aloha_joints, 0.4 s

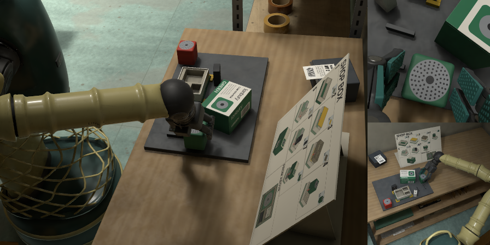R joints 153 58 22 101 -37 -63 113, 701 -402 77, 9 47 -88, 98 -18 0, 72. Torso joints 443. Camera 814 -1222 928, -12 70 -71, 99 7 -10
[2.670, 1.015, 0.392, 1.769, -0.641, -1.107, 1.974, 0.64, 0.443]

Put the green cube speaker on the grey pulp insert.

[2.671, 1.015, 0.392, 1.770, -0.640, -1.107, 1.975, 0.44, 0.443]
